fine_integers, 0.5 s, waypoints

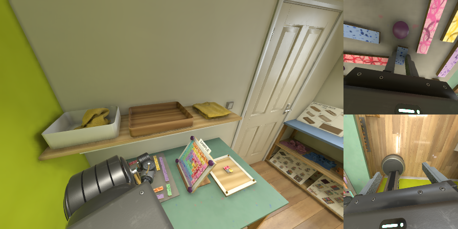R 457 -279 454, 0 0 -100, 0 -100 0, 110. L 253 609 28, 0 -1 -100, 93 -37 0, 25. Base. Head 55 28. Camera 103 75 851, 51 72 -47, 82 -57 0
45696,-27904,45450,31411,0,-4,11000,25321,60909,2801,25944,17612,-39,2466,0,0,0,9596,4878

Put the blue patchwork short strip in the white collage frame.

45709,-27919,45441,31409,5,4,11000,25851,59647,5377,26531,17684,658,1813,-9,0,-5,9569,4891
